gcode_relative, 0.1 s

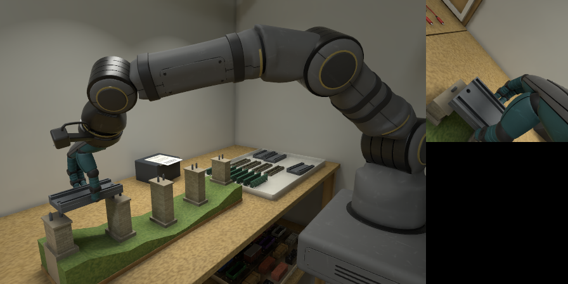R 469 439 993, 3 -1 -100, 100 1 3, 50, tips 13 7 105, 18 69 105, 4 70 105. Base. Camera 6 622 1181, 64 -74 -23, -76 -65 -1

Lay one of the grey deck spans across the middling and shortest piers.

G91 G1 X0.2 Y-0.1 Z-1.7 A0.0 B0.0 C0.0 S35.3
